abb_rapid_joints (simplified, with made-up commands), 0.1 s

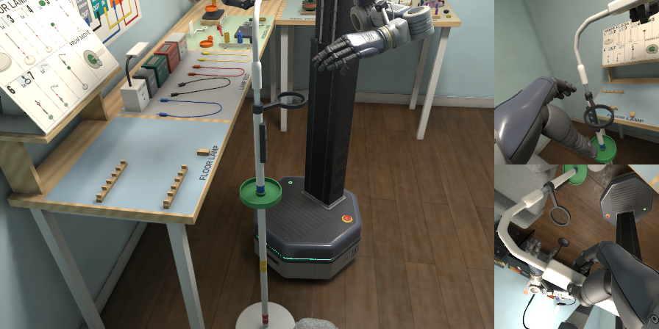R joints 15 54 -50 91 97 -98 124, 355 92 1317, -55 84 -2, 1 -2 -100, 16, tips 14 31 124, 23 62 125, 5 62 125, -10 38 58, -22 42 51. L joints 5 -22 61 111 91 -92 -56, 287 308 1149, 40 -50 -77, -86 9 -50, 96, tips 15 12 123, 21 -106 124, 4 -106 125, -13 -107 122, -28 -104 102. Torso joints 833. Base. Camera 1109 957 1604, -50 -63 -60, -76 65 -5
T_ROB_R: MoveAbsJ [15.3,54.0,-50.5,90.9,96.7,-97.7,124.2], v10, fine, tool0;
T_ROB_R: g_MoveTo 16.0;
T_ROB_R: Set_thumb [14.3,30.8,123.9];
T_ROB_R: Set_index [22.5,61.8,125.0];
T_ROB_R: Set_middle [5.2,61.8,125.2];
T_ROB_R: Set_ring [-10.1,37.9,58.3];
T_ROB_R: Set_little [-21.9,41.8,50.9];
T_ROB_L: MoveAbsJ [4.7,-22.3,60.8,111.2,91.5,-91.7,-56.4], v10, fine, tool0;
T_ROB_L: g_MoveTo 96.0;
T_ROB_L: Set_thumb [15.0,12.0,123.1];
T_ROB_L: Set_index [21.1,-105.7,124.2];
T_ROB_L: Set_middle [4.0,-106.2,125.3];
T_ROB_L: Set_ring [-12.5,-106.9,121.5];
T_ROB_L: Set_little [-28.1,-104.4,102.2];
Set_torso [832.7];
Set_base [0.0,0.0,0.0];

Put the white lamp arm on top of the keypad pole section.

T_ROB_R: MoveAbsJ [15.5,53.4,-50.8,91.0,96.2,-97.6,123.7], v30, fine, tool0;
T_ROB_R: g_MoveTo 1.4;
T_ROB_R: Set_thumb [17.0,58.9,112.9];
T_ROB_R: Set_index [20.9,47.0,119.2];
T_ROB_R: Set_middle [5.1,45.9,118.1];
T_ROB_R: Set_ring [-10.3,37.8,58.4];
T_ROB_R: Set_little [-21.5,41.8,50.8];
T_ROB_L: MoveAbsJ [4.8,-22.4,60.8,111.2,91.6,-91.7,-56.5], v10, fine, tool0;
Set_base [0.1,0.2,0.0];
